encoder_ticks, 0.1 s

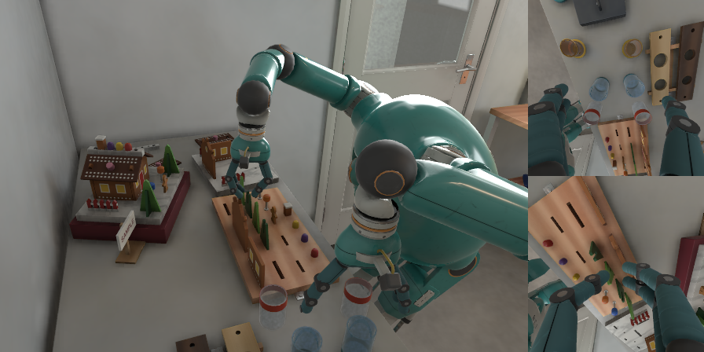R joints 144 27 -91 73 117 -87 90, 491 98 154, 5 -2 -100, 96 -27 5, 17, tips 0 -18 145, 12 17 147, -12 17 146. L joints 142 118 -93 104 -73 109 13, 377 492 193, 1 0 -100, 100 -7 1, 126, tips 0 75 145, 12 -74 147, -12 -74 147. Torso joints 377. Base. Camera 593 865 652, -16 -85 -51, -99 17 3
3682,2351,1018,2879,3375,1062,3070,17,0,-18,145,12,17,147,-12,17,146,3665,3394,991,3237,1217,3288,2199,126,0,75,145,12,-74,147,-12,-74,147,377,0,0,2048

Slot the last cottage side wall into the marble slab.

3682,2251,1046,2757,3358,1035,2954,17,0,-18,145,12,17,147,-12,17,146,3665,3394,991,3236,1217,3287,2198,126,0,75,145,12,-74,147,-12,-74,147,377,0,0,2048
